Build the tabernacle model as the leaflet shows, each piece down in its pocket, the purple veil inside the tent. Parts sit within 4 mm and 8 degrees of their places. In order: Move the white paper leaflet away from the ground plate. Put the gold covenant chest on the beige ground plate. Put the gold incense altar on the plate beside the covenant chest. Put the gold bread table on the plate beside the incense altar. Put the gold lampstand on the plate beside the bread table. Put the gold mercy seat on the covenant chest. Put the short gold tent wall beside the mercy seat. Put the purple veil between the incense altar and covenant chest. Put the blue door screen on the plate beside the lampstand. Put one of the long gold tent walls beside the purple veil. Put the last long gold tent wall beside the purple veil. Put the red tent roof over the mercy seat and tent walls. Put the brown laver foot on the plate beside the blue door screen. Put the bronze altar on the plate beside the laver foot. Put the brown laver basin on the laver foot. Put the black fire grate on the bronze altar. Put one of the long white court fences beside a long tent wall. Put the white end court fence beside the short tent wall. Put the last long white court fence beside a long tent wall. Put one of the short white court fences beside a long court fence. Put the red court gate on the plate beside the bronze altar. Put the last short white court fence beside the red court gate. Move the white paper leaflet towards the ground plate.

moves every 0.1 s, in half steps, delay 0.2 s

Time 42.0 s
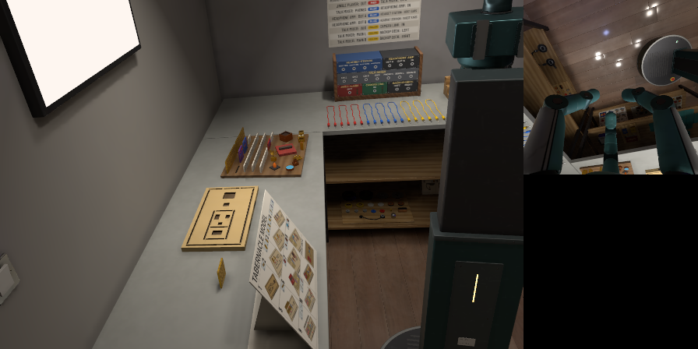C528 R700674651500600500422500438039t500472652i524514653m476514652e663658591

B559505583
B560505583
B560505583
B560505583
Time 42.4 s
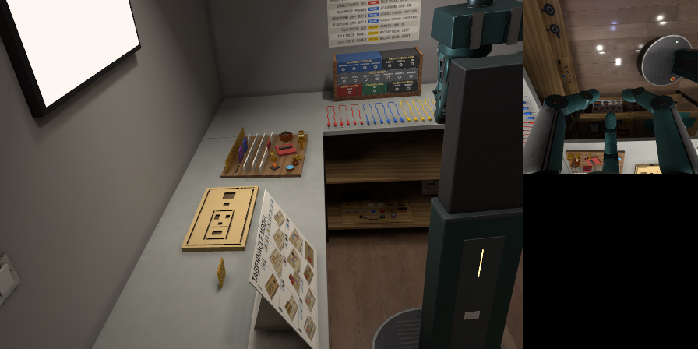C528 R667674691500600500440500420039t500472652i524514653m476514652e646658623

B560505583
B558505581
B557505579
B556505576
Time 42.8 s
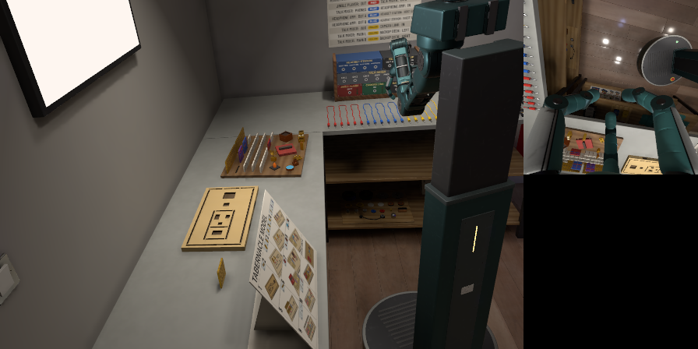C528 R624674721501600500462500407039t500472652i524514653m476514652e622658650

B554505573
B551504570
B548504565
B544504561
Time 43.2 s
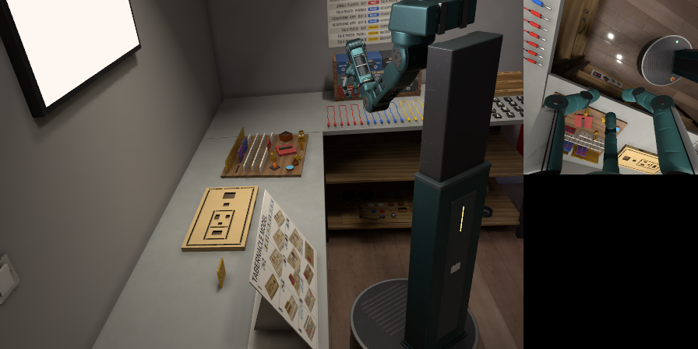C528 R579674738501600500485500401039t500472652i524514653m476514652e593658669

B541503556
B538503550
R502498498 B534503545
B529502539
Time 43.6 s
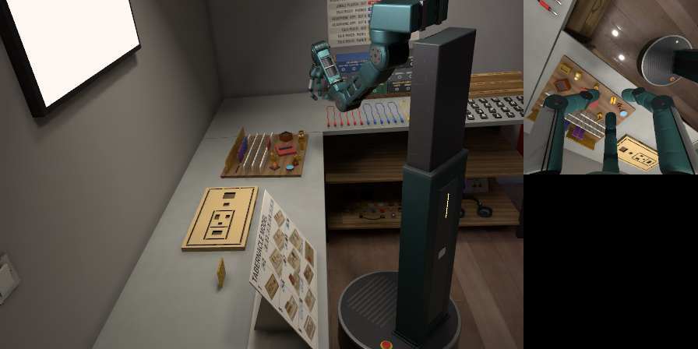C528 R542674744501600500503500400039t500472652i524514653m476514652e567658679

B525502531
R504498499 B521502525
B516501519
B511501511
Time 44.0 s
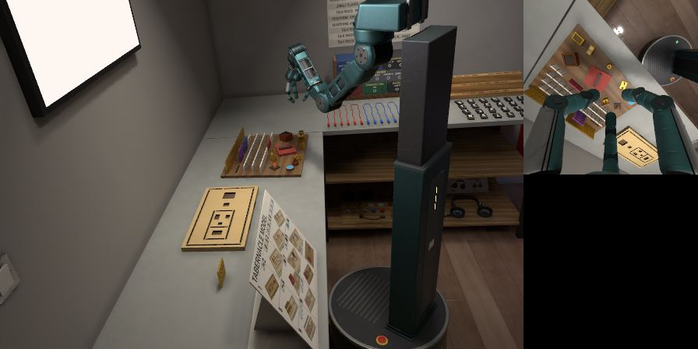C528 R516674744501600500516500401039t500472652i524514653m476514652e548658683

R504498499 B506501507
R504498499
hold
hold
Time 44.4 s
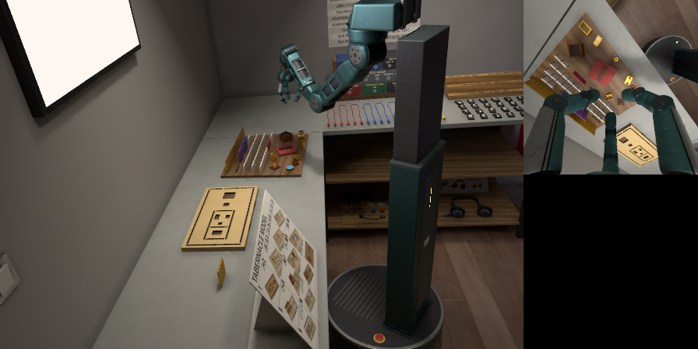C528 R509674745501600501519500402039t500472652i524514653m476514652e541658685

hold
hold
hold
hold
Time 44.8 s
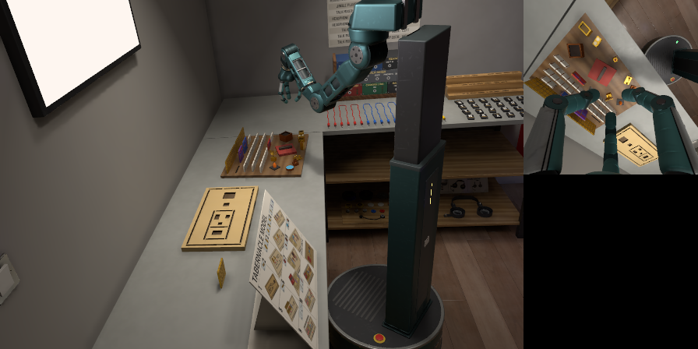C528 R510674744500600501519501402039t500472652i524514653m476514652e542658685

hold
B500500500 E499500
E485500
E459500
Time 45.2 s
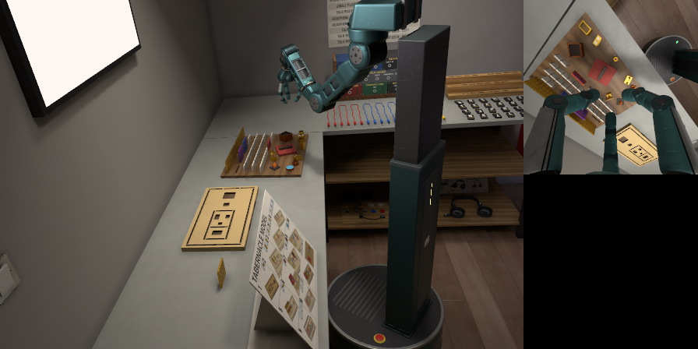C528 R509674744500600501519501402039t500472652i524514653m476514652e541658684

E431500
E415500
E421500
E447500
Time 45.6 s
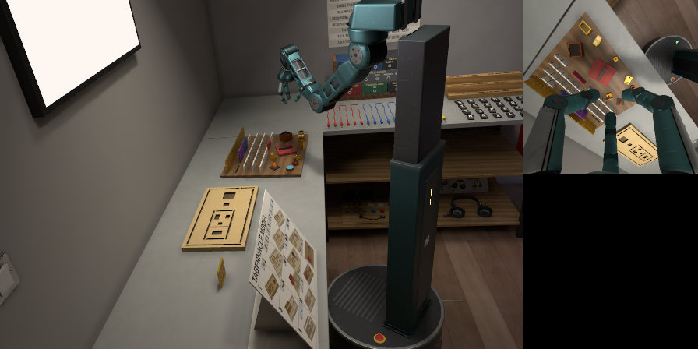C528 R509674744500600501519501402039t500472652i524514653m476514652e541658684

hold
hold
hold
hold
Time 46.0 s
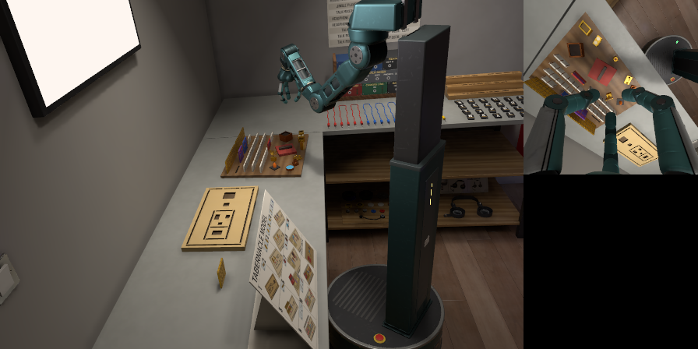C528 R509674744500600501519501402039t500472652i524514653m476514652e541658684

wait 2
R504504516498502504500
R508512535495506507500
R515520557495510509500
R521526572495514511500
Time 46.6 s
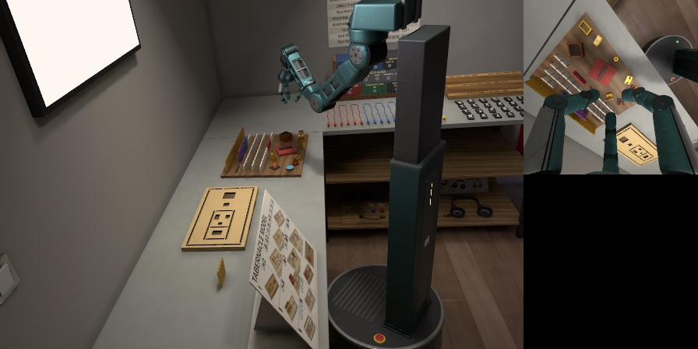C528 R510674746499600500519500402039t500472652i524514653m476514652e542657685

R524530582497518512500
R527532587501518510500
R529534589503518510500
R527534587505516509500
